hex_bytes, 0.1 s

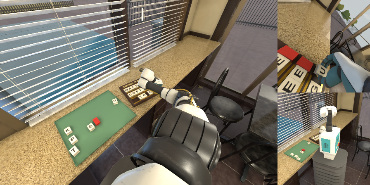R 140 627 653, 2 100 0, 84 -1 55, 29, tips 15 25 124, 24 69 125, 7 69 125, -10 43 56, -22 42 51. Base. Head -56 46. Camera 676, 0 72 69, 100 0 0

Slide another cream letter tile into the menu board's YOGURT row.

800800800800800800DA5800800800800800800800800800800800800800800800800800800800800
